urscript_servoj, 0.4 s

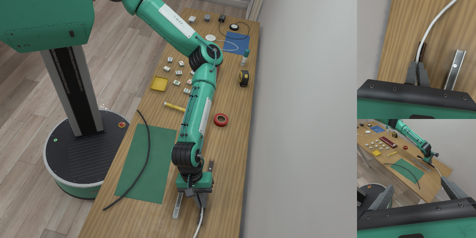R joints 54 41 -28 102 -71 86 -58, 578 -158 1224, -2 85 -53, 94 19 28, 110. L joints 52 42 -68 79 37 -64 -170, 732 355 838, 47 18 -86, -44 -80 -41, 6. Torso joints 719. Camera 978 116 1695, -56 26 -79, 34 94 8
servoj([0.9503, 0.7074, -0.4886, 1.7789, -1.2436, 1.4973, -1.0189]) # right
rq_move(0) # right
servoj([0.9110, 0.7319, -1.1940, 1.3731, 0.6398, -1.1152, -2.9726]) # left
rq_move(242) # left
set_torso([0.719])

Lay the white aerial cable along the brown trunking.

servoj([0.9496, 0.7082, -0.4880, 1.7814, -1.2435, 1.4967, -1.0176]) # right
servoj([0.9230, 0.8853, -1.2982, 1.4876, 0.7242, -0.9571, -2.9581]) # left
rq_move(254) # left
